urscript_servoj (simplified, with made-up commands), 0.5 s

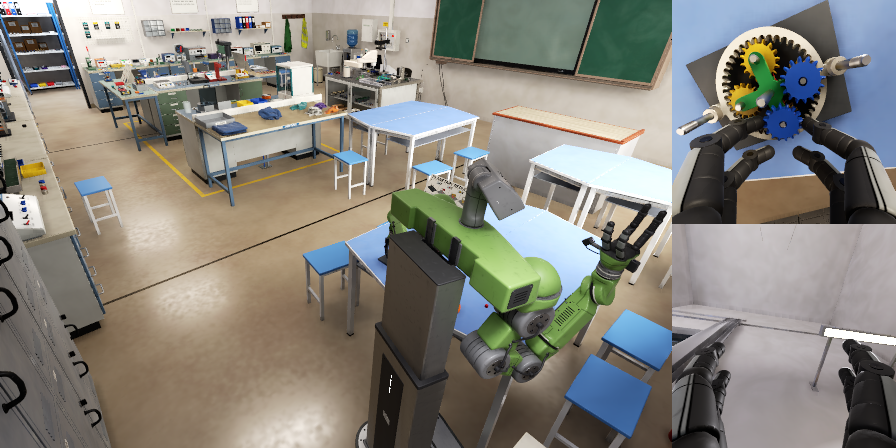R joints 5 -32 79 97 -4 47 -9, 325 -238 763, -9 -8 99, -99 -8 -9, 126, tips 18 -74 147, 18 74 147, -18 74 147, -18 -74 147. L joints 73 28 4 78 126 141 137, 224 674 60, 1 0 -100, -10 -100 0, 41, tips 18 27 147, 18 -30 146, -18 -18 144, -18 18 144. Torso joints 690. Base. Camera -676 -690 1233, 33 79 -51, 92 -39 0
right: servoj([0.0802, -0.5505, 1.3762, 1.6975, -0.0715, 0.8176, -0.1628])
right: rq_move(0)
right: set_thumb([0.018, -0.074, 0.147])
right: set_index([0.018, 0.074, 0.147])
right: set_middle([-0.018, 0.074, 0.147])
right: set_ring([-0.018, -0.074, 0.147])
left: servoj([1.2821, 0.4810, 0.0665, 1.3662, 2.2010, 2.4544, 2.3851])
left: rq_move(173)
left: set_thumb([0.018, 0.027, 0.147])
left: set_index([0.018, -0.030, 0.146])
left: set_middle([-0.018, -0.018, 0.144])
left: set_ring([-0.018, 0.018, 0.144])
set_torso([0.690])
set_base([0.000, 0.000, 0.0000])

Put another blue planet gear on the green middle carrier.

left: rq_move(146)
left: set_thumb([0.018, 0.033, 0.147])
left: set_index([0.018, -0.036, 0.146])
left: set_middle([-0.018, -0.033, 0.147])
left: set_ring([-0.018, 0.032, 0.147])
set_base([0.000, 0.000, 0.0001])
